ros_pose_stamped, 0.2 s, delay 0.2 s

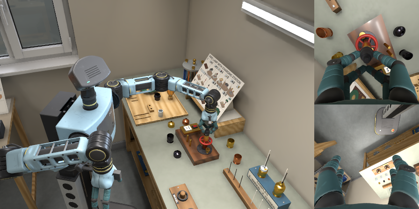R 271 -390 424, 0 0 -100, 0 100 0, 112, tips 19 -66 131, 19 66 131, -19 66 131, -19 -66 131. L 588 280 179, 0 0 -100, -100 -4 0, 25, tips 18 20 131, 19 -21 131, -19 -7 127, -19 5 126. Base. Camera 531 -869 1175, -16 79 -59, 98 20 0
right_pose: {position: {x: 0.2710, y: -0.3900, z: 0.4244}, orientation: {x: 0.000, y: -1.000, z: -0.001, w: 0.001}}
right_gripper: {position: 0.1117}
right_thumb: {thumb_x: 0.0186, thumb_y: -0.0659, thumb_z: 0.1312}
right_index: {index_x: 0.0186, index_y: 0.0657, index_z: 0.1312}
right_middle: {middle_x: -0.0186, middle_y: 0.0657, middle_z: 0.1312}
right_ring: {ring_x: -0.0186, ring_y: -0.0657, ring_z: 0.1312}
left_pose: {position: {x: 0.5885, y: 0.2797, z: 0.1789}, orientation: {x: -0.721, y: 0.693, z: 0.001, w: 0.000}}
left_gripper: {position: 0.0247}
left_thumb: {thumb_x: 0.0184, thumb_y: 0.0203, thumb_z: 0.1307}
left_index: {index_x: 0.0186, index_y: -0.0206, index_z: 0.1309}
left_middle: {middle_x: -0.0186, middle_y: -0.0070, middle_z: 0.1269}
left_ring: {ring_x: -0.0186, ring_y: 0.0048, ring_z: 0.1265}
base: {forward: 0.0000, left: 0.0000, turn_left: 0.000}

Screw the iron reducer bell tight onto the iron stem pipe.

right_pose: {position: {x: 0.2709, y: -0.3898, z: 0.4245}, orientation: {x: 0.000, y: -1.000, z: 0.000, w: 0.001}}
left_pose: {position: {x: 0.5912, y: 0.2799, z: 0.1794}, orientation: {x: -0.677, y: 0.736, z: 0.001, w: 0.000}}
left_gripper: {position: 0.0101}
left_thumb: {thumb_x: 0.0182, thumb_y: 0.0046, thumb_z: 0.1247}
left_index: {index_x: 0.0166, index_y: 0.0024, index_z: 0.1219}
left_middle: {middle_x: -0.0186, middle_y: 0.0016, middle_z: 0.1224}
left_ring: {ring_x: -0.0186, ring_y: -0.0035, ring_z: 0.1224}
base: {forward: 0.0001, left: 0.0001, turn_left: 0.000}
